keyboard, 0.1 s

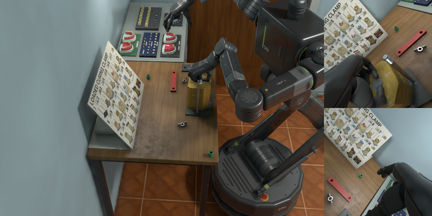R 55 936 1492, 0 100 -1, -98 0 -20, 96, tips 15 -10 124, 24 104 125, 6 104 126, -10 40 66, -21 39 60. L 140 1076 1258, 2 100 -1, 98 -2 -20, 9, tips 19 -30 108, 19 -62 108, 6 -45 63, -10 -42 56, -22 -42 51. Base. Camera 1219, -2 70 71, 100 3 0

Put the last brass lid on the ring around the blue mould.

R> x1 L> f1 x9 thumb -1 7 5 index -1 -7 5
